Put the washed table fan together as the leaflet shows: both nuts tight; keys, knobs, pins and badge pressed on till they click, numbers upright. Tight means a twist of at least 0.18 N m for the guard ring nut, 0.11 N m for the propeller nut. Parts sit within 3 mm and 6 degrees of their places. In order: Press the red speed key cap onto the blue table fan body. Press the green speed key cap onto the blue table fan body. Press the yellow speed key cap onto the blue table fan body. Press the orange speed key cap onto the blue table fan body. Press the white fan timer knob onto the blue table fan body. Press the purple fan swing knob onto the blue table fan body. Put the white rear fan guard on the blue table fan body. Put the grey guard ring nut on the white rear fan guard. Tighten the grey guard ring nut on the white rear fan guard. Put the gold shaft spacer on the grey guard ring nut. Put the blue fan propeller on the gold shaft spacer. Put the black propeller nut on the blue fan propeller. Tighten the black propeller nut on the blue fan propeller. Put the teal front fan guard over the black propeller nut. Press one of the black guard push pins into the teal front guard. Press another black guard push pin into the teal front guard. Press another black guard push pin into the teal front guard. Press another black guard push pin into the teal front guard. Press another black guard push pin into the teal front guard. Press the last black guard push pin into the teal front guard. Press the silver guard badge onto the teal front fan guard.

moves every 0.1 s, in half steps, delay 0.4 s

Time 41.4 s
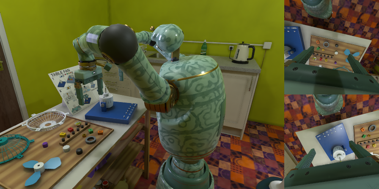C523 R478579503500600500457500410110e521529562 L447576423499600500457500410110e485513362

hold
R513500525500504500500
R531500563500512500500
R550500587500516500500 L503498501
R561502590500518500500
R572506580500518500500
R581510569500518500500
R588512563501518497500
R592514559501520497500
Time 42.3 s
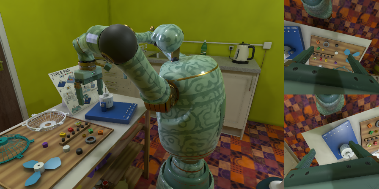C523 R486579517500600499449499414110e529530571 L447576423499600500457500410110e485513362

R594514558501520497500
R593514556502518499500
R591514557502518499500
R591514557499518498500
R591514557499518498500
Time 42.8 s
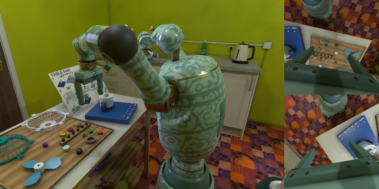C523 R510583536499600499434499425110e560539588 L447576423499600500457500410110e485513362

R592516559501516497500
R591514557501516497500
R589514556501518497500
R579512550501516497500e581572466 Le500500500
R566512538501514497500e580540458 Le500500500
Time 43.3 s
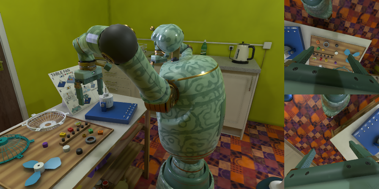C523 R534587552499600499423498437110e591557591 L447576423499600500457500410110e485513362

R557510534501512497500e584508449 Le500500500
R548506530502510499500e578490445
R529502517e546488466
Re516490487
hold
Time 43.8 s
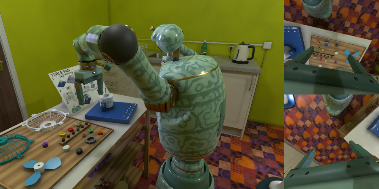C523 R552590563499600499415498447110e610572583 L447576423499600500457500410110e485513362

hold
hold
R503498501 L502496499
R503490501e510476493 L502490499e502492499
R502478499e520448486 L502478499e504478500
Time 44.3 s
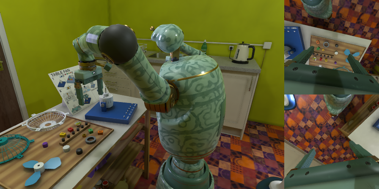C523 R557591566499600499414499450110e620570576 L447576423499600500457500410110e485513362

R504466498e524426481 L504466498501500502500e508462503
R504456498503502501500e522418482 L504456498e513450504
R502448499e519416484 L502448499e515444508
R502446499e514422488 L502446499e509452504
R500452500e511430490 L500452500e509452504
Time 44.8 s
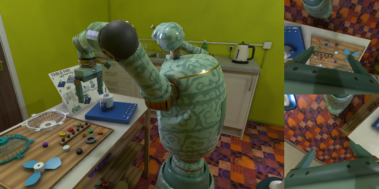C523 R557586566500600499414499450110e624561573 L447572423499600500457499410110e487509362

R500456500e510436493 L500458500e507452505
R500458500e508438494 L500458500e506454504
R500460500e508442494 L500460500e507454505
R500458500e508442494 L500458500e506454504
R502456499e506442495 L500456500e505456502
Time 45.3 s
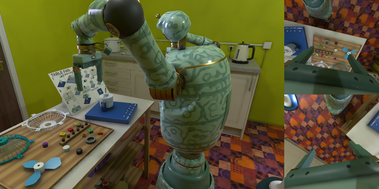C523 R558573566499600500413500450110e627541571 L447559423499600500457499410110e489495364

R502456499e506440495 L502458499e504456503
R500458500e506440495 L500460500e504454504
R498458501e504438496 L500458500e504456503
R498456501e504438494 L500456500e504456503
R500458500e504438494 L499458498e502456504
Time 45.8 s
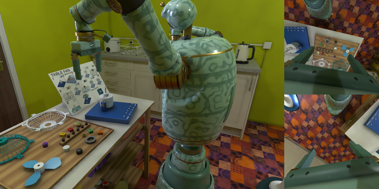C523 R558563566499600500413500450110e628528570 L447549423499600500457499410110e491486365

R500458500e504434491 L497458499e502454504
R500460500e504430491 L498460501500500500500e500456504
R500466500e504432491 L500468500e497460504
R500478500500500500500e502444490 L500480500e496472502
R500490500e501464488 L500492500
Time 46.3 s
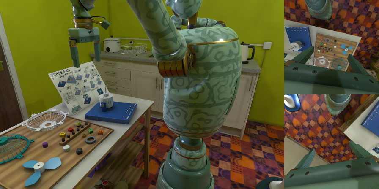C523 R557551566499600500413500450110e629508568 L447536423499600500457500410110e492471366

Re500484491
hold
R500498500
hold
hold
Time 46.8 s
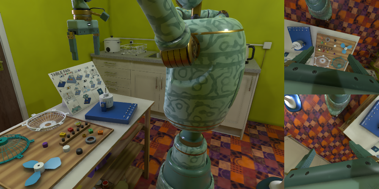C523 R557546566500600500413500450110e630496565 L447532423499600500457499410110e491465367

B500500493
B500499482
B499499469
B499499456
B498498445
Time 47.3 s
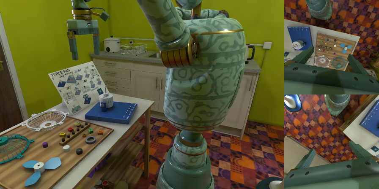C523 R558546566500600500413500451110e631496565 L446532424499600500456500410110e490465367

B498498437
B498498430
B498498424
B498498422
B498498422
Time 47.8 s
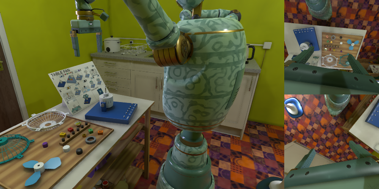C523 R579546566500600500406500466110e650496553 L445532445499600500442499419110e479465382

B498497425
B498497431
B499498437
B499499446
B499499457
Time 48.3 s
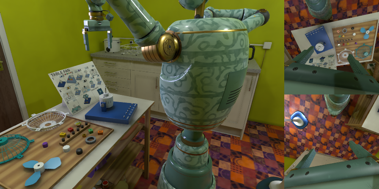C523 R609546560500600500400500491110e672496532 L449532477499600500423499436110e466465404

B499499469
B499499482
hold
hold
hold
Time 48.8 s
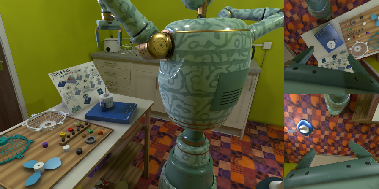C523 R632546549500600501401500512110e690496505 L458532501499600501411499454110e460465429

hold
hold
L479536484500514500460e458542483
L456572466500526500460e429576466
L443592457500532500460
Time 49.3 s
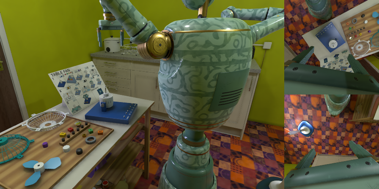C523 R633546549500600500401500513110e691496504 L459532502499600501411499455110e459465430

L443590457500532500468
L447590457500532500500
L449586461500532500500
L446586460500532500500
L444588459500532500500e475598459
